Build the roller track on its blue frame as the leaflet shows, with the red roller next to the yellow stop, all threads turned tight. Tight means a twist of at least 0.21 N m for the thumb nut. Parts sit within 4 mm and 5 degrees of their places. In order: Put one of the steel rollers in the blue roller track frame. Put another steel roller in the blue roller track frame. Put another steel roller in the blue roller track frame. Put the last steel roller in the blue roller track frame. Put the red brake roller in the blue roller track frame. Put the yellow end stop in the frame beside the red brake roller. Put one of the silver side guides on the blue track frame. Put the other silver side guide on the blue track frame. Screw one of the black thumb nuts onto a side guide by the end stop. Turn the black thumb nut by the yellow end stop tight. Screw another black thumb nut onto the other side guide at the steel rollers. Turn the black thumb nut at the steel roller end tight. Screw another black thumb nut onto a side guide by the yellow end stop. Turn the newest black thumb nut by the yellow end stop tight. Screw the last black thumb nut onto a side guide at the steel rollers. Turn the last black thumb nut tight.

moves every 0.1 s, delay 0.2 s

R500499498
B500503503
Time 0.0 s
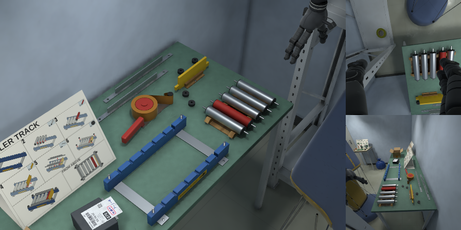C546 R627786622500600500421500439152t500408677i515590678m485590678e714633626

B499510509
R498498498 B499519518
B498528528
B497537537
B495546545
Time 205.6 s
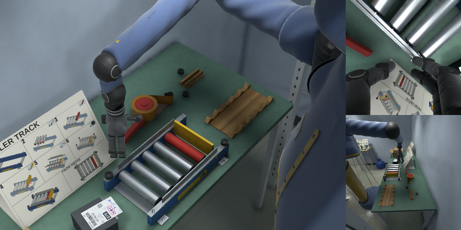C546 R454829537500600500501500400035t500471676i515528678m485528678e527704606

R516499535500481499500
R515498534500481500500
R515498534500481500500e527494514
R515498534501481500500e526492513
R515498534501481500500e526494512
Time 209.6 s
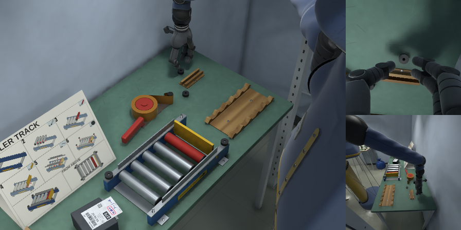C546 R510845671500600500559500580035t500471676i515528678m485528678e593697630

R499513499
R499518499
R499519499
R501516498
R501511498
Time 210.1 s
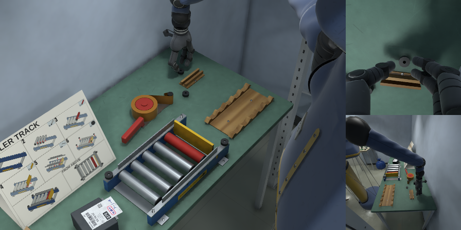C546 R509850671500600500560500580035t500471676i515528678m485528678e589699629

R501505498
R501500499
hold
R501498499t500504500i500495500m500496500
Rt500512500i500487500m500488500
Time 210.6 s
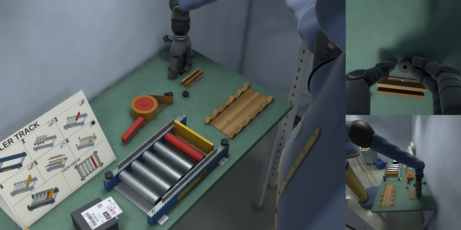C546 R509856671500600500560500580035t500471676i515528678m485528678e586702629

Rm500488500
Rt500503499i500497499m500497499
Rt500507496i500495497m500494497
Rt500513494i500491496m500490496
Ri500490496m500490496
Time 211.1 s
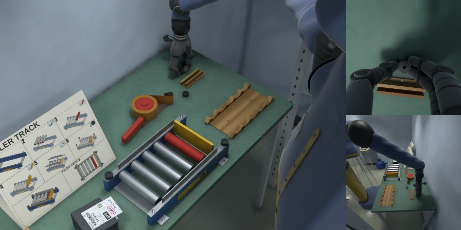C546 R509856671500600500560500580020t500478677i515520679m485521679e586702629

Rt500513495m500489496
hold
hold
R501491499
R501483499
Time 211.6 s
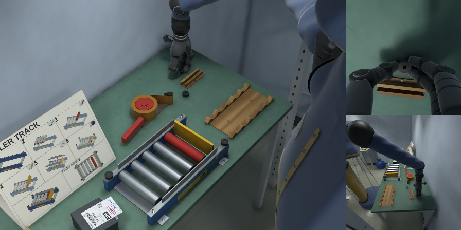C546 R509856671500600500560500580018t500479676i515520677m485521678e586702629

R500473498e505490500
R501465496e508487501
R501458488
R502457478500499500500
R502465464500497500500
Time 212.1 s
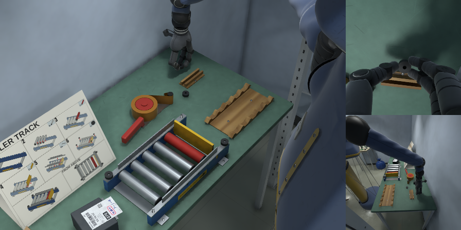C546 R509846671500600501560500580018t500479676i515520677m485521678e592697630

R503477454499496499500
R503487447499495499500
R503494445499494499500
R503497445499493500500
R503498445499494500500e501498501
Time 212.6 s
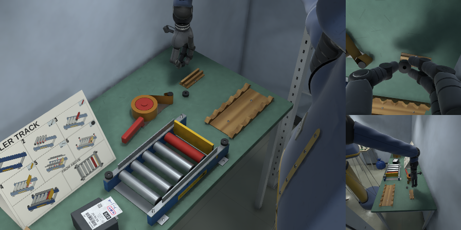C546 R510831652499600501555500583018t500479676i515520677m485521678e605694631

R504498445499494500500
R503497445499494499500
R504498445499494499500
R503498445499494500500
R503498446500494500500
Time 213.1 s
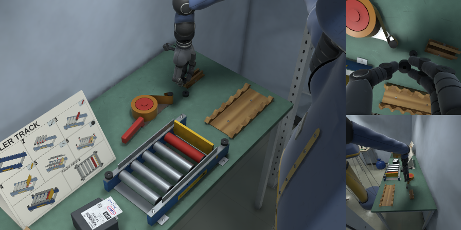C546 R511830624500600501545499589018t500479676i515520677m485521678e607693631

R503499446500494500500e485500500
R502500449499495500500e483498500
R502501456499496500500
R502503468
R502504479
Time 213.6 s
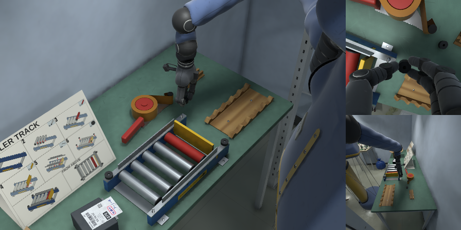C546 R512831596499600501536499593018t500479676i515520677m485521678e600693630

R502502489
hold
hold
hold
R493502502
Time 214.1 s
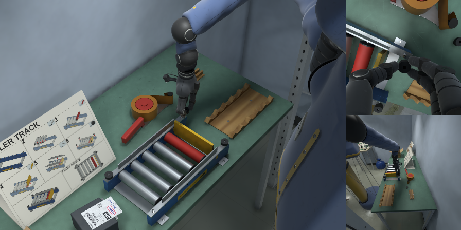C546 R512832586500600501534499594018t500479676i515520677m485521678e596694630

R488506504
R490507502
R497504500
R501501499
R502500498
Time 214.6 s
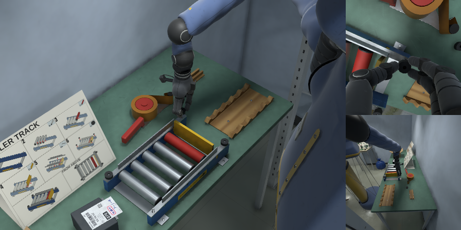C546 R508835588500600500534500594018t500479676i515520677m485521678e592694630

R501501498
R501502499
R501503499
R501503499
R500504499
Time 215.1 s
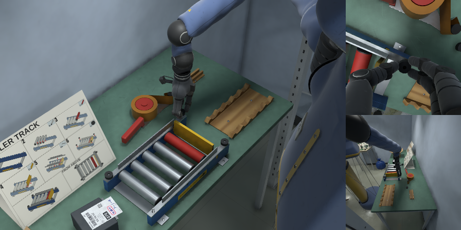C546 R508836588500600501534500594018t500479676i515520677m485521678e591695630

R500503498
R501502498
R501501499
hold
hold
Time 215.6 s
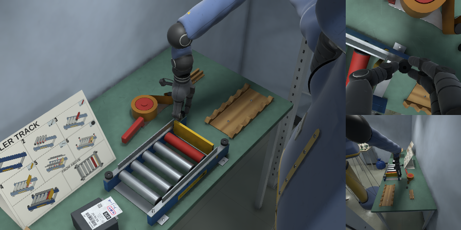C546 R508839587500600501534500594018t500479676i515519677m485520677e590696630

R500500499500520500500e499501500
R500500500500540500500
R500499500500549501500e500502499
R500499500500551501500
R500499500500550501500
R500500500500550500500
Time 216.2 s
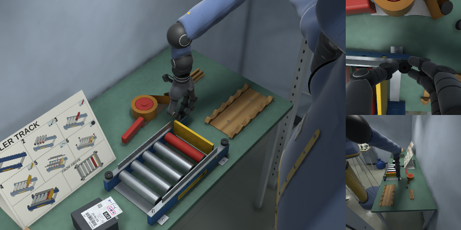C546 R508839588500600501572500569018t500479675i515519677m485521677e590696630

R500499500500551500500e500502500
R500499500500550501500
R501499500500550501500
R501499500500550500500
R501499500500550500500e500500500
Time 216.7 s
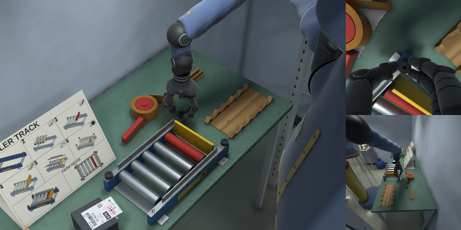C546 R508839588500600500599500484018t500479675i515520677m485521677e591697630

R501499499501549500500
R501499499501549501500
R501499499500550501500
R501499499500549501500
R501499499500549500500e500501500
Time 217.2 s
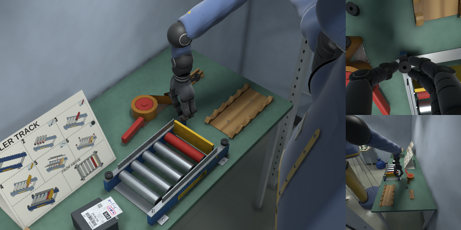C546 R509839589500600500548501412018t500479675i515520677m485521677e592698630

R501499499500549500500
R501499499500550500500
R500499499501550500500
R500500499501550499500e496500500
R500499498501550500500
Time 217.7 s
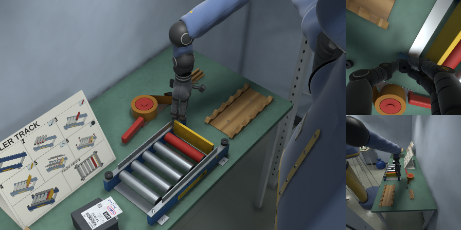C546 R509839588499600499461499408018t500479676i515519677m485520677e595699630

R500498498501550500500
R501498499500550500500
R500500499500550500500
R500499498501550499500e497502500
R500498498501550500500
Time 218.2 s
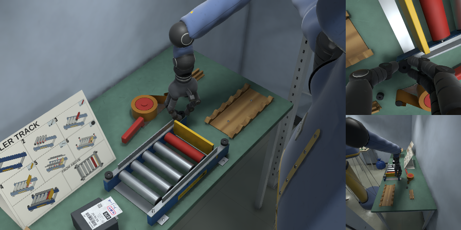C546 R510839588499600499403499476018t500479676i515519677m485520677e595700630

R500499498501549500500
R500498498500549500500e499500500
R500498499500541500500t500508498i500495499m500495499
R500498499500524500500t500501500i500499500m500499500
R501498499500509500500t500499500i500501500m500501500
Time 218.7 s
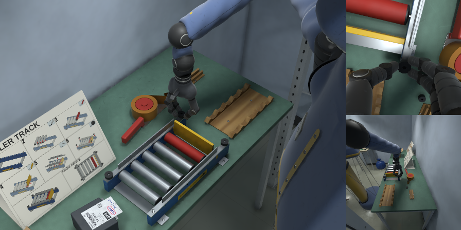C546 R509839587500600500421499562018t500479676i515519677m485520677e594701630

R501499499t500498500i500503500m500502500
hold
hold
hold
R501498499500480500500
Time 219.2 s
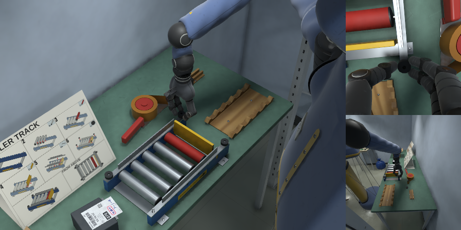C546 R509839588500600500437500577024t500476676i515522677m485522678e594701630

R501497499500460500500
R501496500500452500500e500497500
R501497500500452500500e499496500
R501497500500451500500
R501497500500451500500
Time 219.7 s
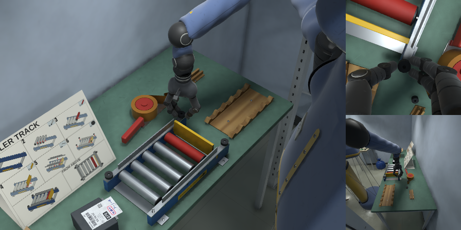C546 R509839588500600500406500533024t500476676i515522677m485523678e594701630

R501496500500452500500t500500499
R500497500501452500500e498497500
R500497500501452500500i500501500m500501500
R500497499500451500500
R500497499500451500500t500499501i500501500
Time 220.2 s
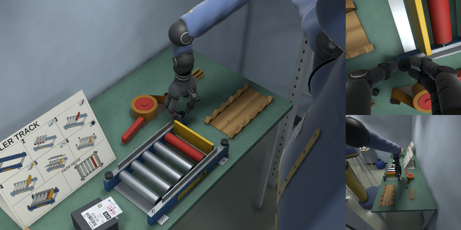C546 R509838588499600500415500447024t500476676i515522678m485523678e595700630

R500497500500451500500i500501500m500501500
R500497500500451500500t500499501i500501500m500501500e498496500
R500498499500451500500t500499500i500501500m500501500
R499498498501452500500t500499500m500501500
R500498498501452499500i500501500
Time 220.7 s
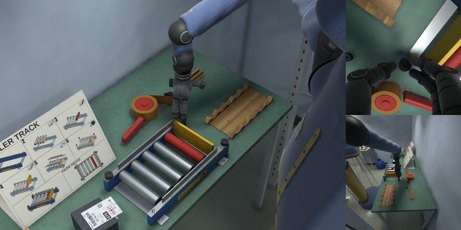C546 R509837589499600500490500401027t500474676i515524678m485524678e594698630

R499498498500451500500
R499499498500451500500e497497500
R501499499500451500500
R500498498500452500500
R501500498500452500500
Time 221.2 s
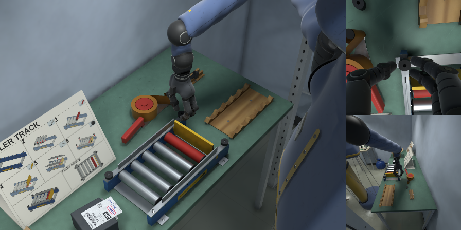C546 R508837588500600500571501430028t500474676i515525678m485525678e593698630

R500500498500452500500e497497500
R500500498500451500500
R501500497501451500500
R501500497501451500500
R501499498500451500500e498497500
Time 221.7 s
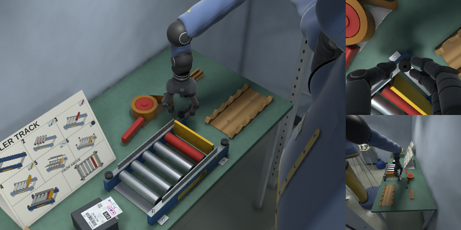C546 R508838588500600500599500512028t500474676i515525678m485525678e592696630

R501500498500451500500
R501500498500451500500
R502500498500452499500
R502500498500456500500t500504500i500496500m500495500
R502499498500472500500i500491500
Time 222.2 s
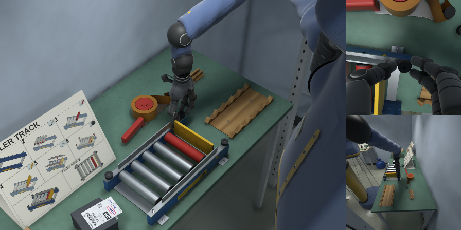C546 R508839588499600500552500585028t500474676i515525678m485525678e591696630

R502499499500488500500i500496500e500499500
Rt500499500i500500501m500500501
R500498499500499500500t500505499i500498499m500496499
Rt500511496i500493497m500492497
hold
